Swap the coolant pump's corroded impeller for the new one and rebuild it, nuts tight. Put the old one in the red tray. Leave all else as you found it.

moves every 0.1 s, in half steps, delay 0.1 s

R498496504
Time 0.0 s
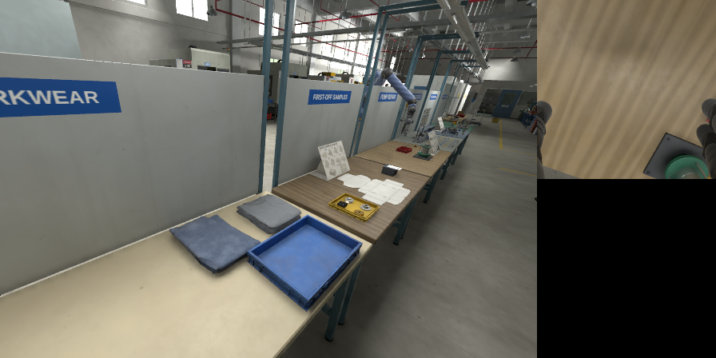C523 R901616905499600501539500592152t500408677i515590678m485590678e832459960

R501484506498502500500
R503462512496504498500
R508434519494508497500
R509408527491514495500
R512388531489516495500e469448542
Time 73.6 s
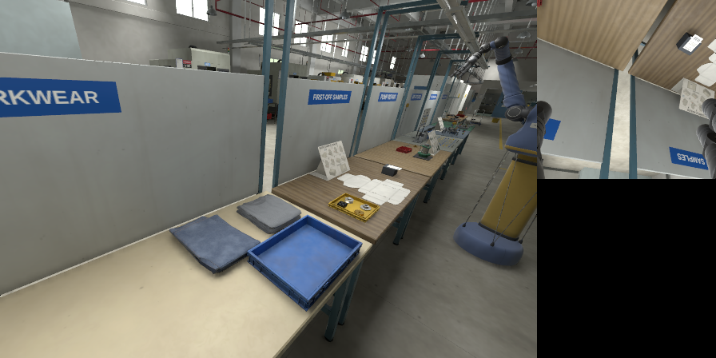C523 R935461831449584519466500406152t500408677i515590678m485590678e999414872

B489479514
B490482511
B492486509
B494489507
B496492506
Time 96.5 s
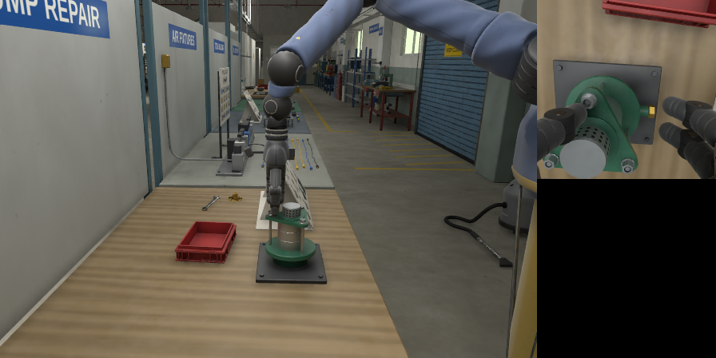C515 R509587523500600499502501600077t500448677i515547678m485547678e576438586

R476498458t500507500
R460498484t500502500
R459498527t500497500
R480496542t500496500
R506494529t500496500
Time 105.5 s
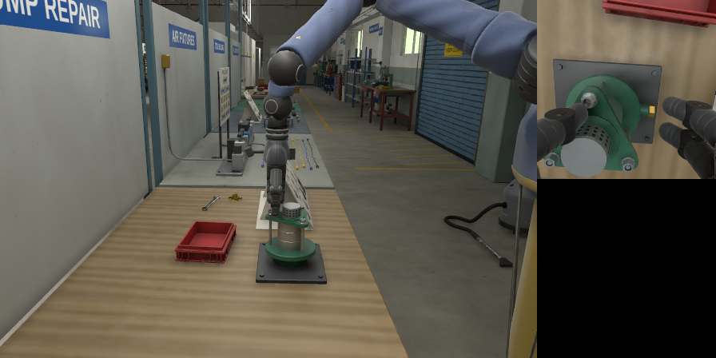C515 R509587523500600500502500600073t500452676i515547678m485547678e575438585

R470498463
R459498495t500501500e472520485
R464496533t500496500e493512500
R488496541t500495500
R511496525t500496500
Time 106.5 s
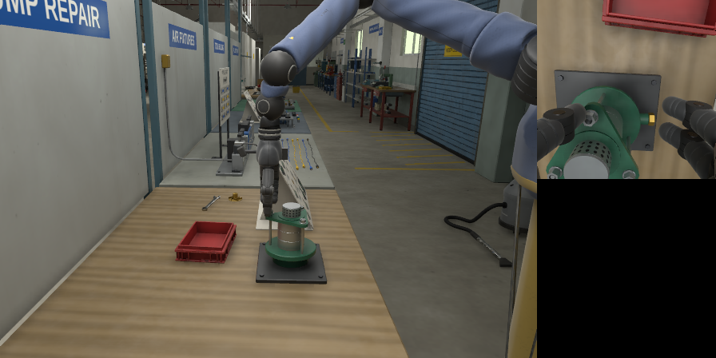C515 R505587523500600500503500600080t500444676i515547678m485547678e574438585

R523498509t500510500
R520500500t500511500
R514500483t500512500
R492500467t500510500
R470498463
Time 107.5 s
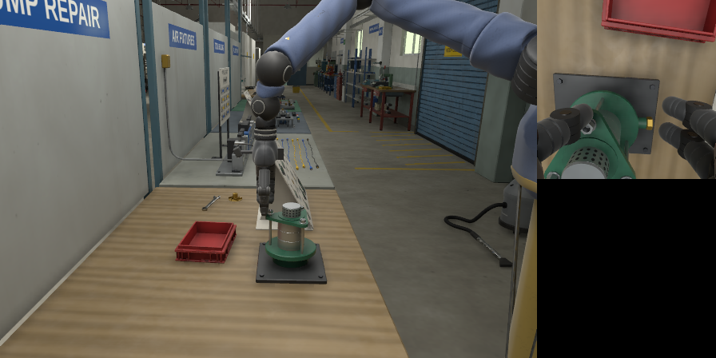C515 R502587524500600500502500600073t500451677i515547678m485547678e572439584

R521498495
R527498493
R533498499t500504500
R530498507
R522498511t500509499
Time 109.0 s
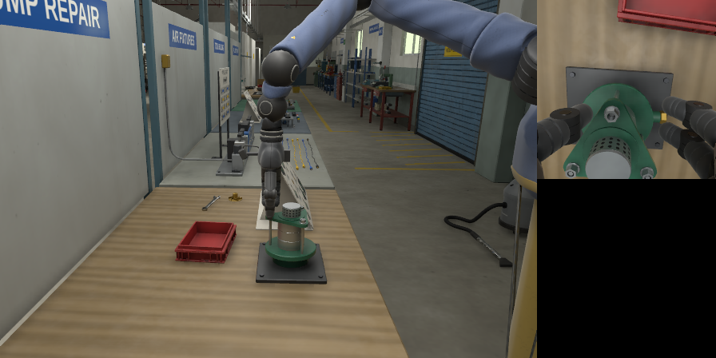C515 R505587517500600500502500600073t500452677i515547678m485547678e571440583

R492498514
R478498538
R479496546
R498496530
R515498511
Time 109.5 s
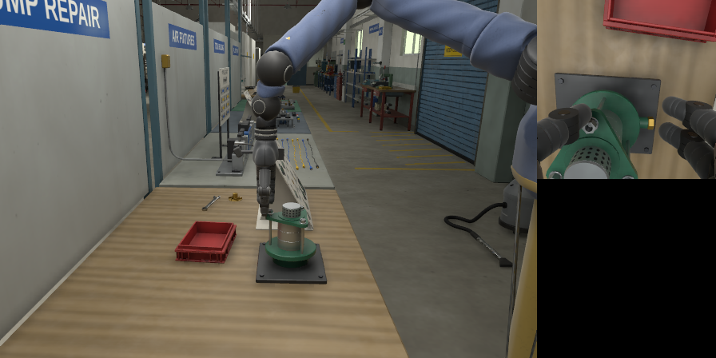C515 R501587524500600500502500600074t500451677i515547678m485547678e572439583

R520498500
R524498495
R530498497t500504500
R529496504t500506500
R525496510t500509500
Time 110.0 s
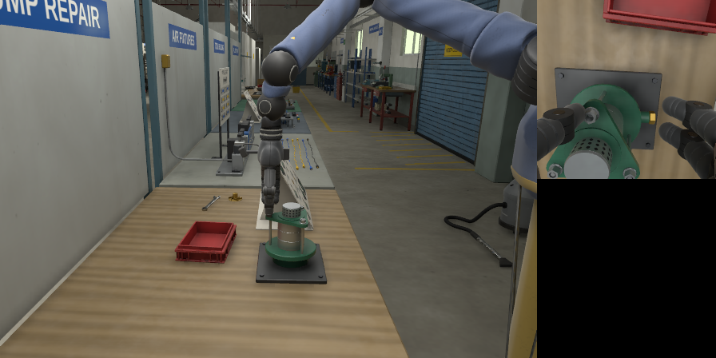C515 R506587523500600500502500600080t500444677i515547678m485547678e574438585

R521498505t500511499e499508504
R519500491t500512499
R503500475t500511499
R479498460
R471496462t500499500
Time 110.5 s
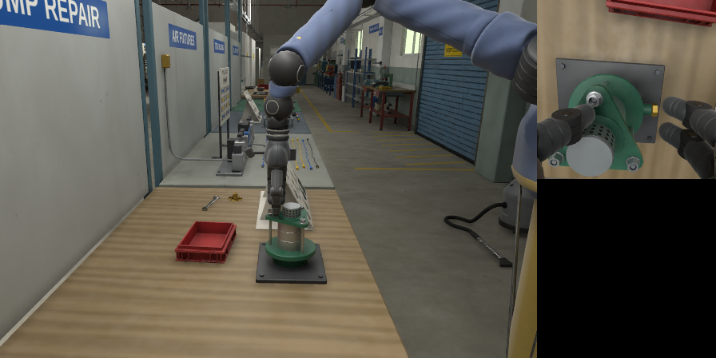C515 R507587520500600500501500600068t500457676i515547678m485547678e573439584

R482498477t500496501
Rt500495501
hold
Rt500498500
hold
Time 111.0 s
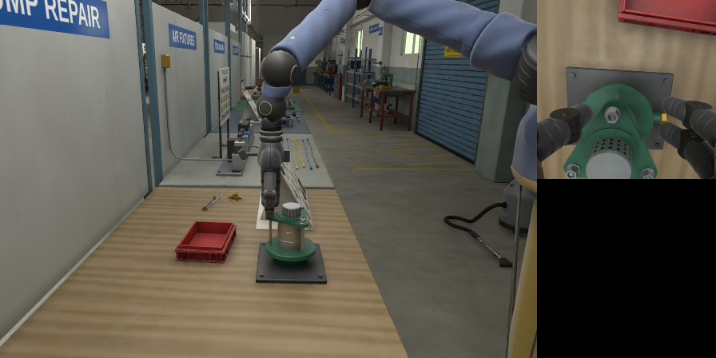C515 R505587517500600500502500600073t500452677i515547678m485547678e570440582

Rt500504494i500495494m500495494
R499498494t500509488i500487482m500487482
R498496489t500512484i500488484m500488484
R498496486t500511488i500490490m500490490
R496496485i500490497m500490497
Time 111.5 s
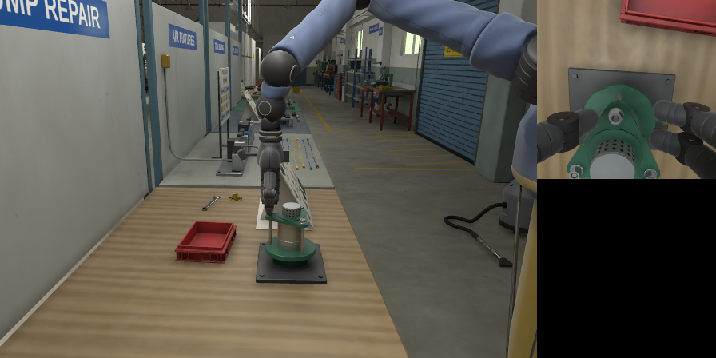C515 R504587516500600500502500600048t500463663i515533662m485533662e570440582

R496498485t500504498i500493499m500493499
R498498486t500503500i500495500m500495500
R499500492t500505500i500495500m500495500
R501502496t500507500
R503504500500504500500t500504499i500498499m500498499e492516501
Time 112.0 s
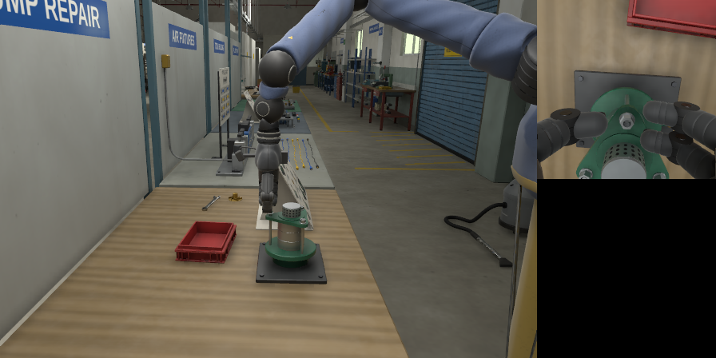C515 R503587513500600500502500600030t500472659i515524660m485524660e568441580

R503504500500508500500t500501500i500499500m500499500
R502506501500516500500t500501499i500497499m500497499
R502506501500522500500t500505497i500494498m500494498
R502506501500526500500t500501500i500499500m500499500
R502506501500526500500t500501501i500502501m500502501
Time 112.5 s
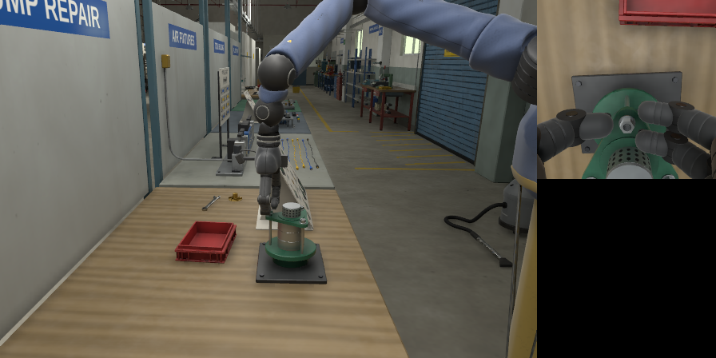C515 R503590513500600500514500599019t500477657i515519659m485519659e567443581

R502506501500524500500
R502504501500520500500
R504500501500514500500
R503498500500508500500
hold
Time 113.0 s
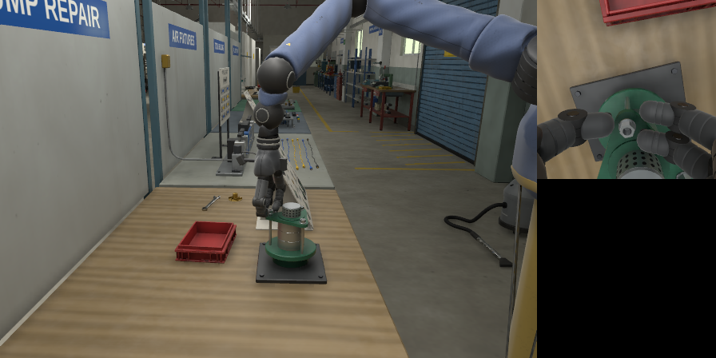C515 R504591513500600500532500595022t500477658i515521660m485521660e566445581

hold
R503498500
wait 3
Rt500505500i500495500m500495500
hold
Rt500505500i500495500m500495500
Rt500503500i500495500m500495500
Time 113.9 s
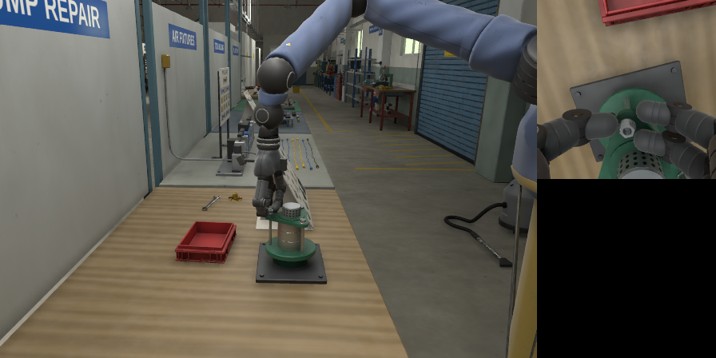C515 R503591513500600500532500595014t500481658i515517660m485517660e566445581

Rt500503500i500495500m500495500
Rt500503500i500495500m500495500
Rt500500501i500495500m500500499
Rt500498500i500495500m500500499
Rt500500499i500500499m500498499
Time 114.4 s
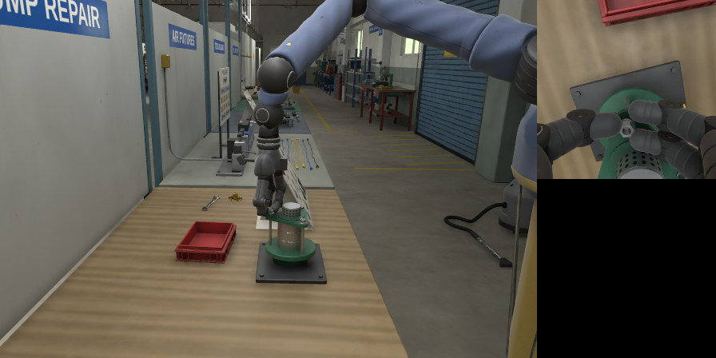C515 R504591514500600500532500595007t500484659i515510660m485515660e566445581

Rt500503498i500500499m500496499
Rt500504498i500500499
hold
Rm500496498
Rt500503498m500495498
R501498498499490502500
R501496498499468502500e495502494
R501496496502450501500
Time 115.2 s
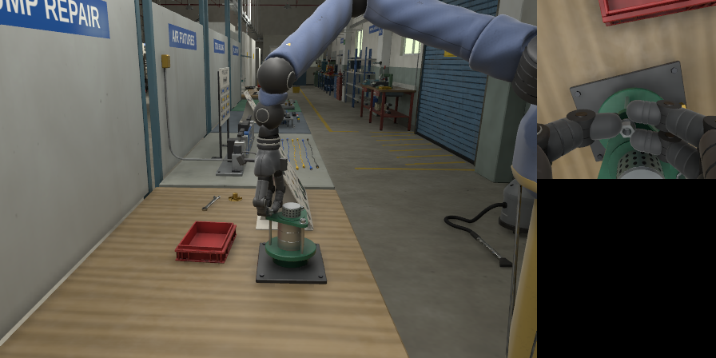C515 R503591513500600500530500595006t500484658i515509659m485515660e567445581

R501496496502436501500
R501496496502430501500t500503499m500496498e490490483
R501496496500428500500
R501496496500428500500
R501496496499428502500e491488481
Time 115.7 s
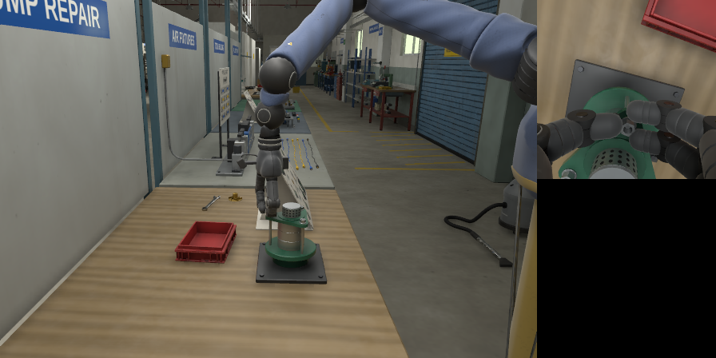C515 R504591512500600500475500597005t500485658i515509659m485514661e566441578

R499494494499430502500
R499494494500434500500t500504498i500498499m500496498
R499492494500452500500e492494487
R499490494500476500500
R498484496
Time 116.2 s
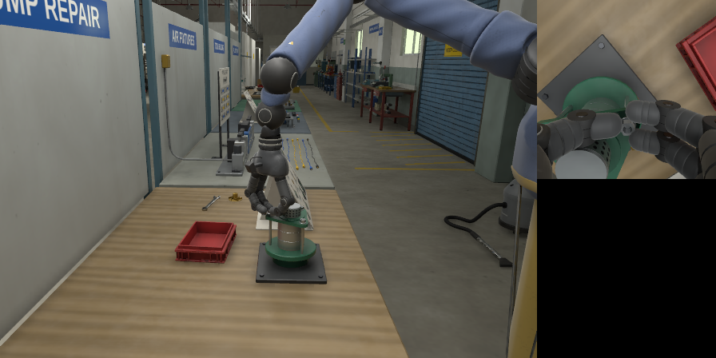C515 R505591512500600500427500568004t500484659i515508658m485513661e565437574

R498476496
R498470496t500506497i500498499m500493495
R502470497
R503476500
Rt500507497i500498500m500492496
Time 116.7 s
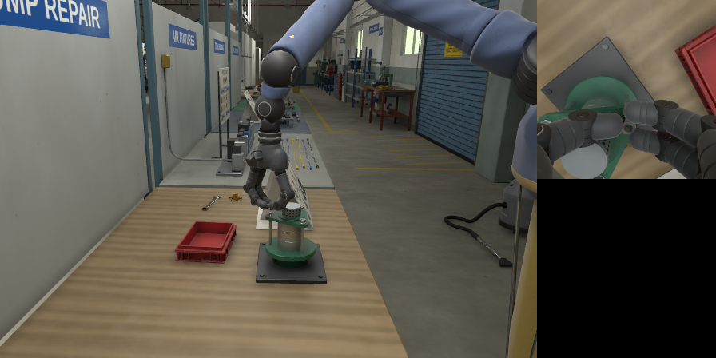C515 R504586511500600500425500566002t500485658i515506658m485514661e567434575

hold
hold
hold
R498470496500508500500
R491446491500520500500
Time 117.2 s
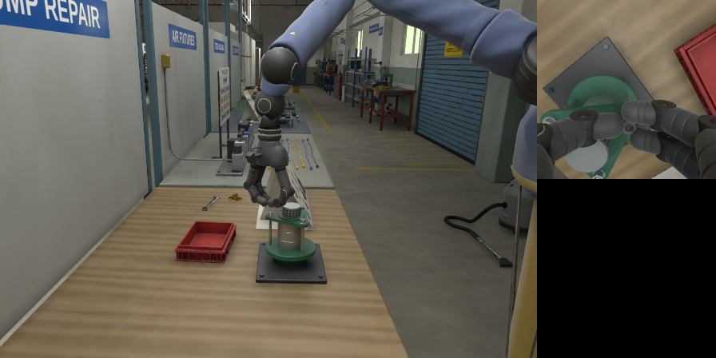C515 R504585511500600500425500566001t500486659i515505658m485514662e568433575

R478450482500546500500e492514501
R467474471500570500500
R456492466500580500500
R452498463500582500500
R455502463500584500500e454554482
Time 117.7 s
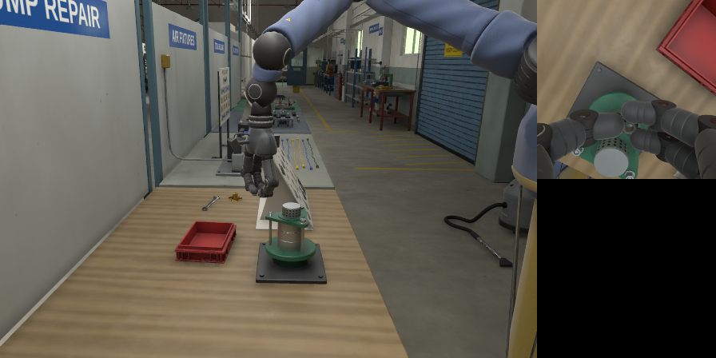C515 R497577506500600500461500592001t500486659i515505658m485514662e566436575

R459506465500584500500e456558483
R460518466500582500500e452562475
R460532466500582500500e451564472
R459556465500582500500e446572466
R457576467500580500500e445578460
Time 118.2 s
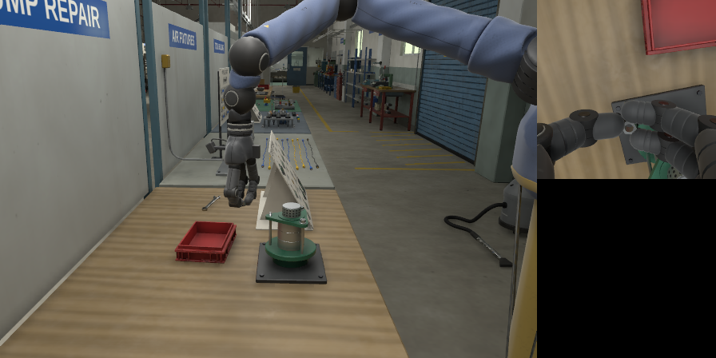C515 R484583496501600500543500591001t500486659i515504658m485514662e552454568

R461592469502574501500e447578457
R467600474500566503500e453576459
R477604481500550503500
R487604488500532503500t500505497m500490495
R494590495500516503500
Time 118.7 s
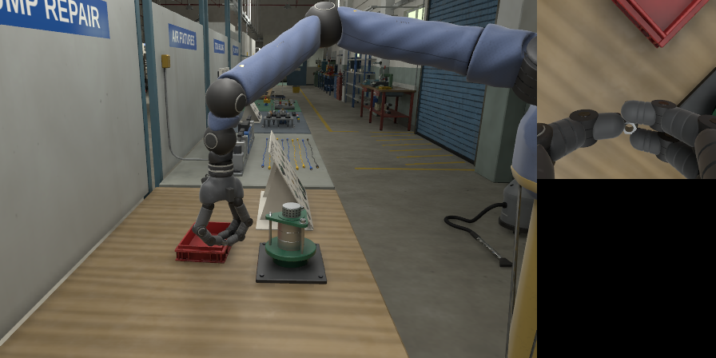C515 R475606490501600500584499555001t500486659i515504658m485514662e543469560

R500574500
R503556502
R503540502
R502520501499500502500
hold
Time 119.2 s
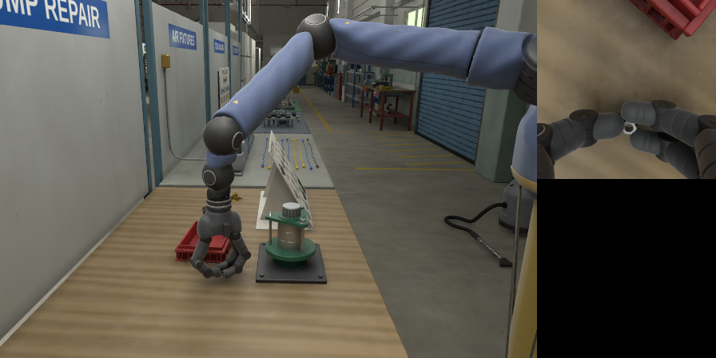C515 R474625489500600501587499549001t500486659i515504658m485514662e538476554

hold
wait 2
R503496502
hold
hold
R504496501
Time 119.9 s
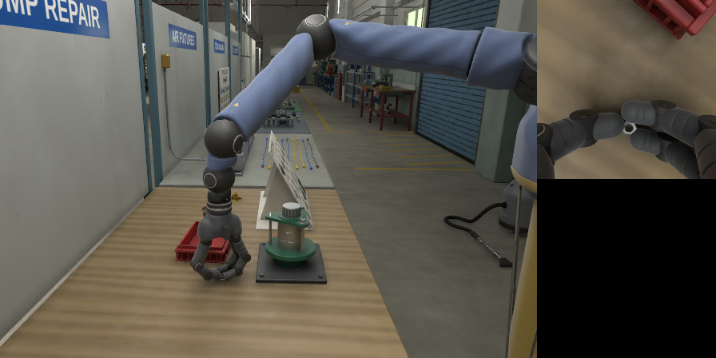C515 R474626489500600500587500549001t500486659i515504658m485514662e538476554

hold
hold
hold
R502502501
R502506501
R502508501
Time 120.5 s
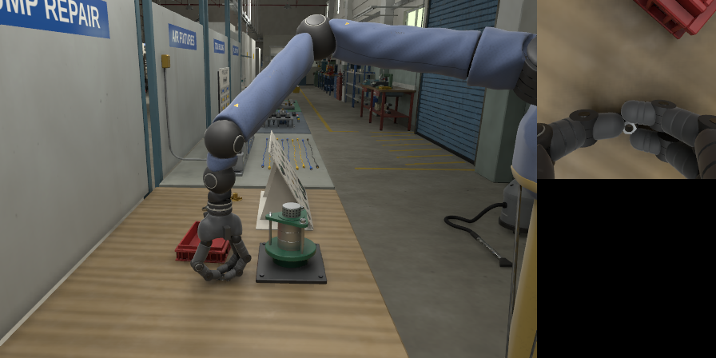C515 R474627489500600500587500549001t500486659i515504658m485514662e538476554

R502508501
R503508502
R503496502
R502494501
Rt500506496m500492496
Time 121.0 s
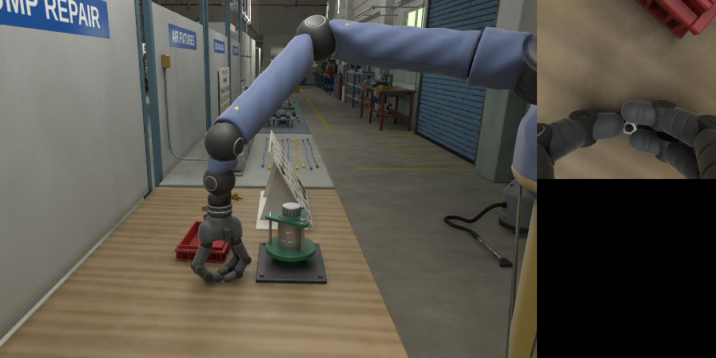C515 R474628489500600500587500549000t500486659i515504658m485513661e537477553

hold
hold
hold
Rt500503499i500499500m500496498
Rt500501500i500499500m500499500
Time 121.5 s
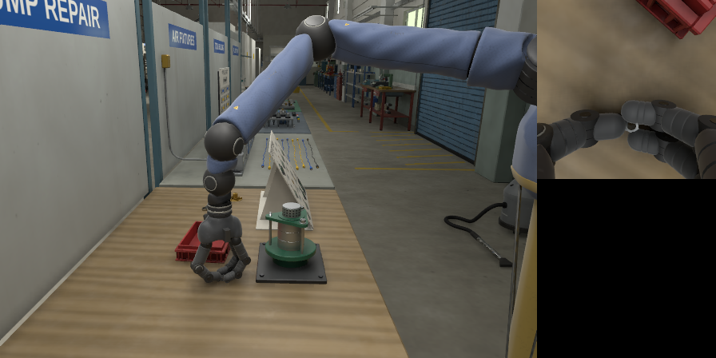C515 R474628489500600500587500549000t500488657i515505658m485512660e538477553

Rt500499500i500501500m500501500
Rt500497500i500503500m500503500
Rt500495500i500505500m500504500
Rt500493500i500510501m500507500
Rt500486501i500517501m500514499
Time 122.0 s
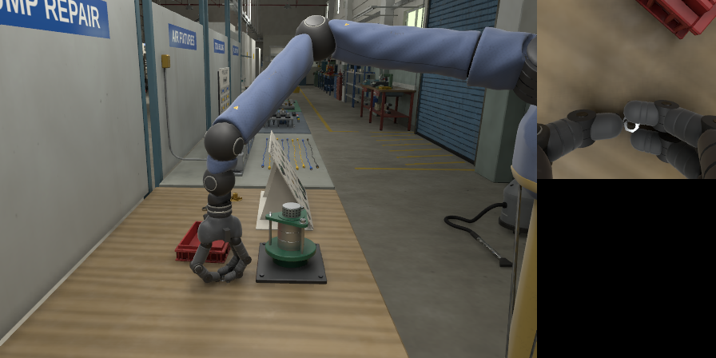C515 R474628489500600500587500549008t500483658i515510658m485517661e538477553

Rt500481503i500521503m500520502
Rt500481509i500528515m500524514
Rt500481517i500520517m500519517
Rt500485515i500514513m500517516
Rt500491509i500512508m500518511
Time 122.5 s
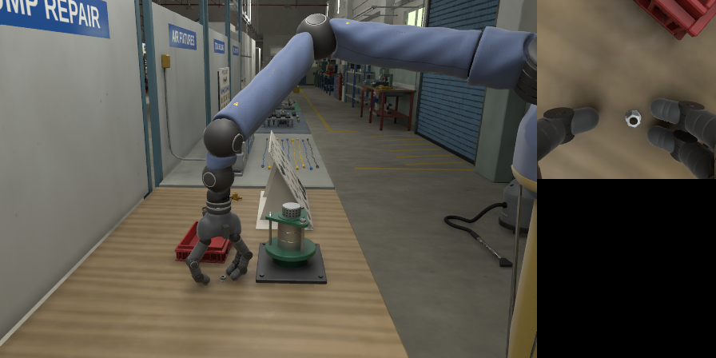C515 R474625489500600500587500548051t500460670i515534671m485533671e538476553

Rt500488505i500514506m500520508
Rt500488503i500516506m500524506
Rt500491500i500517505m500526505
Rt500485500i500508503m500516503
Rt500497500i500502501m500508501
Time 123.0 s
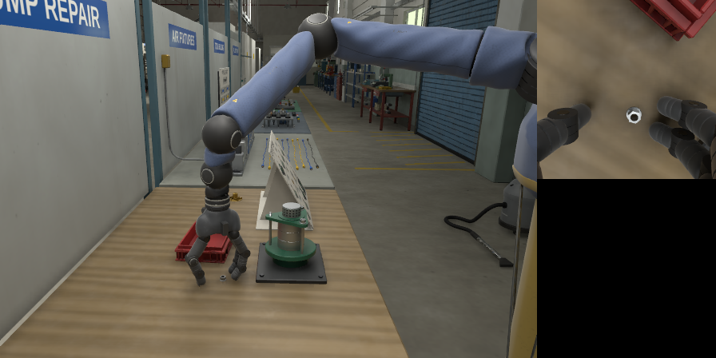C515 R473623489502600501588498548068t500449676i515542677m485536677e537477552

Rt500502501i500507501m500514501
R510522503t500504501i500509501m500516501
R508500503t500505501i500511502m500519502
R509470504t500506501i500512503m500518502
R509436501i500510502m500514501
